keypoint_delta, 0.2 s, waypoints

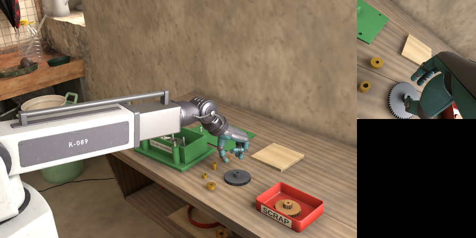R 125 667 1124, 0 100 1, 88 0 47, 34, tips 15 23 121, 24 72 123, 6 72 123, -8 32 79, -18 32 70. Base. Camera 743, -3 42 91, 100 7 0

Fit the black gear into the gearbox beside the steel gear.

R512526489496500498503500503t500500500i500501500m500500500r500500499l500500500 B500500500
